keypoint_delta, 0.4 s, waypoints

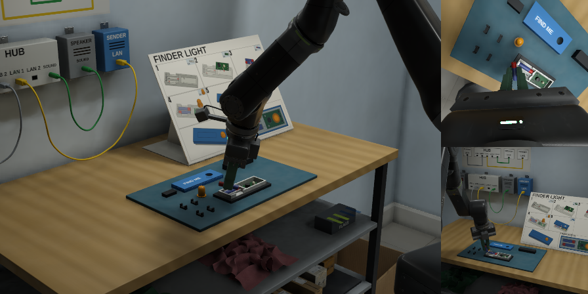R 19 548 1287, -19 97 17, 9 -16 98, 9. Camera 602, 0 34 94, 100 0 0

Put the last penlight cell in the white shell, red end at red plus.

R511502519518502505488500489
